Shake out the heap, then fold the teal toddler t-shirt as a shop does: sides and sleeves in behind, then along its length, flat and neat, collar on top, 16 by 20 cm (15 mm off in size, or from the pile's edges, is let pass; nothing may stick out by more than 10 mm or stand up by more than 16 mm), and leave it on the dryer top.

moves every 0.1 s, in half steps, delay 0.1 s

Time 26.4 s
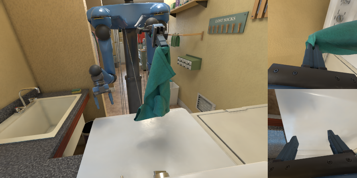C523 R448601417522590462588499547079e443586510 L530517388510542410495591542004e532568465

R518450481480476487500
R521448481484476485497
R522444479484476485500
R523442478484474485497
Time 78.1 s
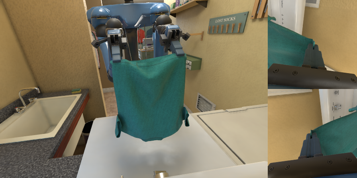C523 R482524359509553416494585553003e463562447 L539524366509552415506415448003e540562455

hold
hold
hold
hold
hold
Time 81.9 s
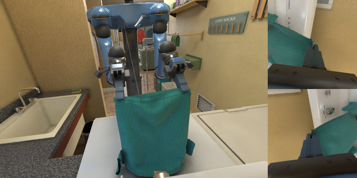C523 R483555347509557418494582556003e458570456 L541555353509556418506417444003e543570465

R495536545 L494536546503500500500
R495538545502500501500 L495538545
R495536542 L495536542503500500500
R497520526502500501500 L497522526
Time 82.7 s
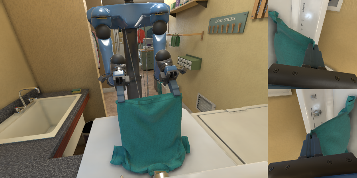C523 R481566361508558419494581558003e454578470 L540566367509558419506419442003e544578479

hold
hold
R497514520 L498516522
R496532537 L496532537502500501500
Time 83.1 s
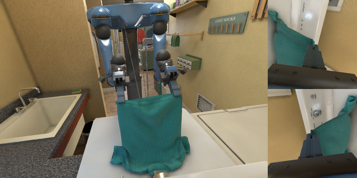C523 R481566361508558419494581558003e454578470 L540566367509558419506419442003e544578479

R494538546503500500500 L494538546
R495536547 L494538546
R495538545 L494540546503500500500
R495540542 L495538545
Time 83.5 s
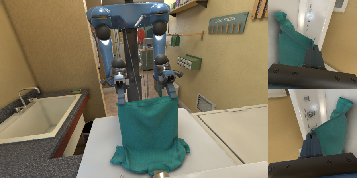C523 R480574370508559420494580559003e451582480 L539574376509559420507419442003e545582490

R495540542502500501500 L495540542
R495542545 L495540542
R495540545503500500500 L495540542503502500500
R495540542 L495540542
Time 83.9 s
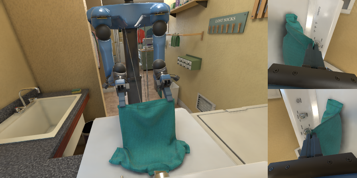C523 R479583379508560420493580560003e447585492 L538583385509560420507420441003e546585502

R495540542 L495540542502500501500
R493540543502498501500 L496542543
R495540542 L495542542503500500500
R496542540503500500500 L495542542503500500500
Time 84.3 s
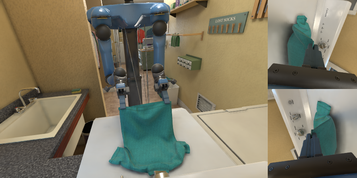C523 R478592389509561421493579561003e443586503 L537592395509561421507420440003e549586514

R495542542 L495542542
R495542542503500500500 L495542542502500501500
R495542542 L495542542
R495542542502500501500 L495542542503500500500
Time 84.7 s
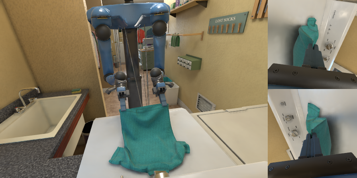C523 R477601398509562422493578562003e438585513 L536601404509562422507421439003e552585524

R496542540 L494542539
R496544540503500500500 L494544539
R494544539 L494544539502500501500
R494544539 L494544539
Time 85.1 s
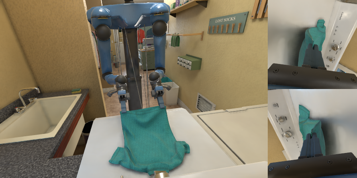C523 R476611407508563423493578563003e432584522 L535611413509562422507422438003e555584533

R496544537502500501500 L497544539503500500500
R496544537 L496546540
R494544539503500500500 L494544539
R495542542 L494542539502500501500
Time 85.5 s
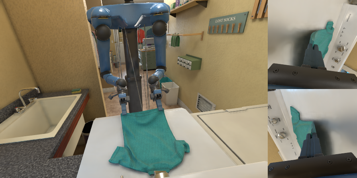C523 R475620415508564423493577563003e427582528 L534620422509563423507423437003e559582540

R496540540 L496542540
R496540540 L494540539
R497532533 L495530532
R497520523 L497520523
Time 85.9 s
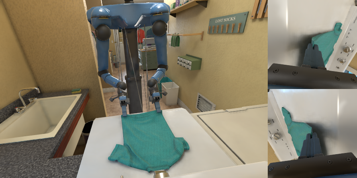C523 R474630424508564424493577564003e421579532 L533630430508564423508423437003e564580545

R498510512 L498510512
hold
hold
hold
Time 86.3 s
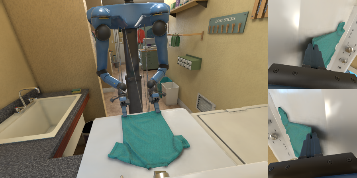C523 R474632428508564424493577564003e419578532 L532633433508564423508423437003e566579546

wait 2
R500500500500500500514 L502500501500500500515
hold
L500500500
hold
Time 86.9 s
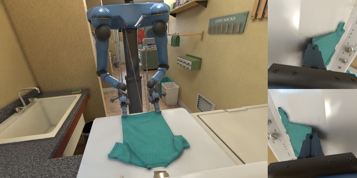C523 R474633427508564424493577564017e419578532 L532633433508564423508423437012e566579546

hold
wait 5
R499498502 L500500503
R498498509 L498500509
R497500516 L497498516
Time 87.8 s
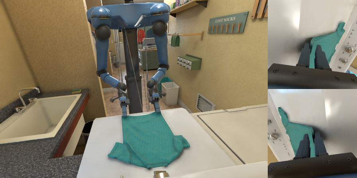C523 R474632428508564424493577564017e419578532 L532633434508564424508423436018e567579546

R498500522 L497498523
R497496526500500500503 L497496526
R497492529 L496492527
R496486527500500500507 L497488529500500500506
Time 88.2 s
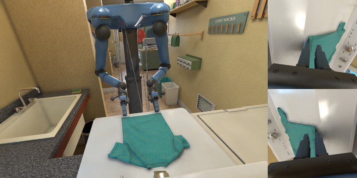C523 R473632433508564424493576564017e415577533 L532632439508564424508423437018e570578548

R497478523 L497478523
R497468516500500500504 L497470516501500498511
R499468507 L499466507
R500472503 L500472500
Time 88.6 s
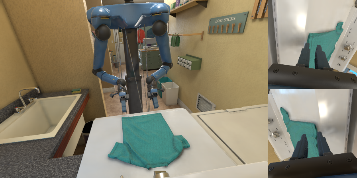C523 R473626437508565424493576564028e409574534 L531627443509564424507423436026e576575549

R500484500 L500484500
hold
hold
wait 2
R501498498502500501500 L512494492502494504500
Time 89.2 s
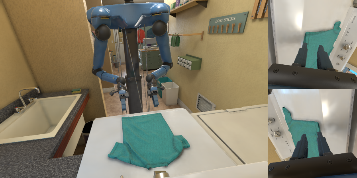C523 R473624437508565424493576564028e408574534 L531624443509564424507423436029e576575549

R503496500 L522486482505488509500
R506494499504500501500 L534478473508480512500
R508494499507500501503 L542474467512476514500
R512494497508500499500 L543474463513474516500
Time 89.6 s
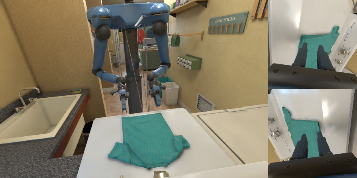C523 R473623437508566425492575566028e409574533 L536621440512568427517427434029e570576551

R514494496507500501500 L543476460513474516503
R517496495509500502500 L543480460513472516500
R520496498509500502500 L540482460512472514500
R520496498507500501500 L537486460512474514500
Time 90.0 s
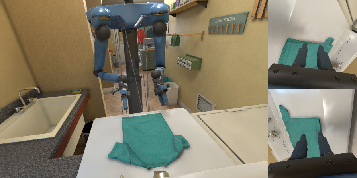C523 R476622437508571430492571570031e412577531 L545616431516576438539437433029e557581544

R522498498507500501500 L537492460513474516500
R522500498509500502500 L537496458513472516500
R525502497512500502500 L533500455512472514500
R530502498514500501500 L533502452512474514500
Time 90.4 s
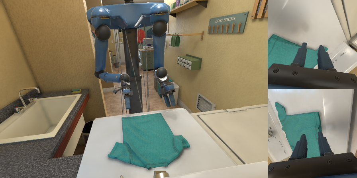C523 R481621436507575434492567574031e416579526 L553614422519584449559449438032e551585529

R534502499517500501500 L535502453513474516500
R540502498517500501500 L536502452513472516500
R544502499516500503500 L533504449513472516500
R547500499516500503500 L531504448512474517500
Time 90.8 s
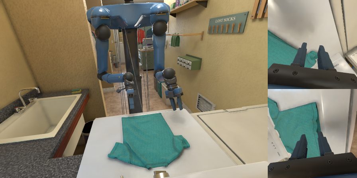C523 R489622436506582443491557582031e424583520 L560615411518590461576462447032e549586511

R548502500516500503500 L528502448510474516500
R551502500516500503500 L526502449512474514500
R553502501517500501500 L520504449513474516500
R553500501517500501500 L516504451513474516500
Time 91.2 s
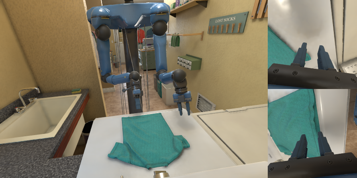C523 R499622435505588453490547588031e434585510 L567616400513595473589477462032e552583492

R553502501517500501500 L510504452512474514500
R556506501519500502500 L506506454510474516500
R556510501520500503500 L504508457512474517500
R559514503520500503500 L503510458513472516500
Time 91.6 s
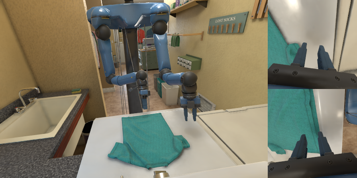C523 R511623435504594466490535593031e446586501 L569617389506599484597491479032e555576476

R560518505522500502500 L501514457512472514500
R563524504522500502500 L498518458510474516500
R563526504520500501500 L496516461510476516500
R553520504516500500500 L497512469508480512500
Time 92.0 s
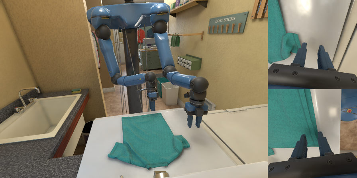C523 R525628436501598481490519598031e459583492 L569620380496600494600504499032e558567462

R536512503510500500500 L496508479507486508500
R516506503 L496504492
R503502503 L497500500499498502500
hold
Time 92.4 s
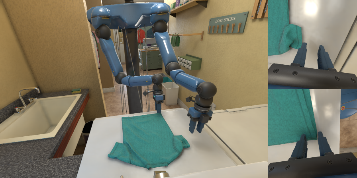C523 R533631436501599489489511599031e467581488 L569623374490599499599510511032e560560454

R499498502 L499498502500500500500
hold
L501500498
R500502500
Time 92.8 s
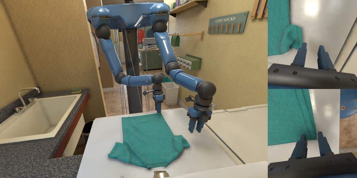C523 R533631437501599489489511599031e467581488 L568623375489599499599511511032e560560454

R500510500
R500518500
R500518500
R500514500
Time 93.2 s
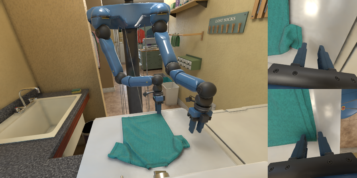C523 R533633436501599489489511599031e467581488 L568623375489599499599511511032e561560454

R500512500
R501508498
R500506500
hold
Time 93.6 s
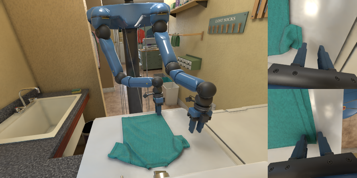C523 R533636436501599489489511599031e467581488 L568623375489599499599511511032e560560454

hold
R500500500
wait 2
R500500500502500501496
R500502500502500501490
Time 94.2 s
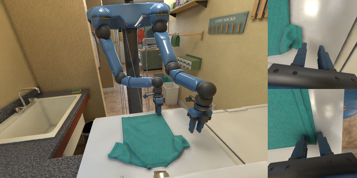C523 R533637436501599489489511599031e467581488 L568623375489599499599511511032e560560454

R500502497
R501502496500500500485
R501502493
R501502493498500499494
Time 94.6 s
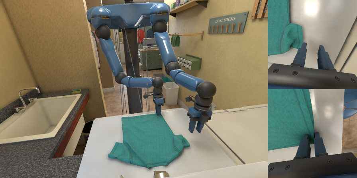C523 R533637436501599490489510599016e467580487 L568623375489599499599511511032e560560454

R501502493
R499502494500500500497
R501502496
R500502497500500500495
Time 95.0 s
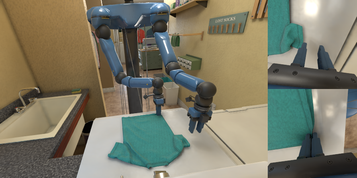C523 R534637434501599489489511599006e467580487 L568623375489599499599511511032e560560454

R501502496
R499504494
R499504494
hold
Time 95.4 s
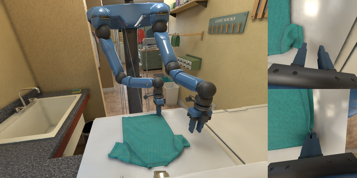C523 R534637433501599489489511599002e468580486 L568623375489599499599511511032e560560454

hold
hold
R500502500498500499500 L491504498
R500500500497500497500 L481506498
